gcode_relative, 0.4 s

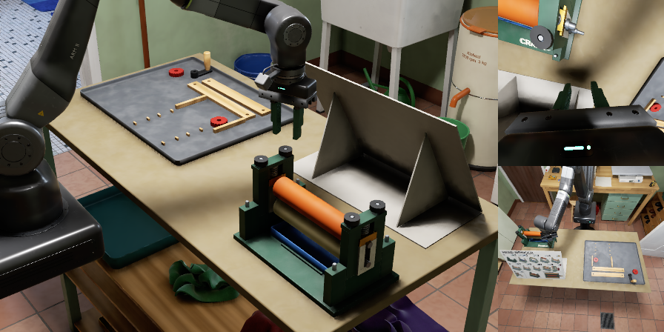R 561 -235 172, 0 0 -100, -39 92 0, 38. Base. Camera -288 -1275 890, 50 70 -51, 81 -59 -1

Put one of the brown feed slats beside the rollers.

G91 G1 X26.2 Y93.4 Z-15.6 A-0.1 B0.2 C12.3 S37.6
